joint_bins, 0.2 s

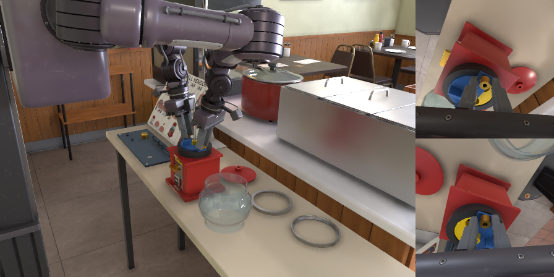R joints 83 17 -104 91 -64 3 46, 428 23 178, -11 22 -97, -89 -45 0, 21. L joints 85 47 -109 113 -56 -12 88, 426 121 179, 11 -22 -97, 90 44 0, 21. Torso joints 876. Base. Camera -65 -845 618, 47 79 -39, 86 -50 1

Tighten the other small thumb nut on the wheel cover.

141 109 111 108 125 157 47 0 120 123 135 135 116 99 222 1 128 128 128 128
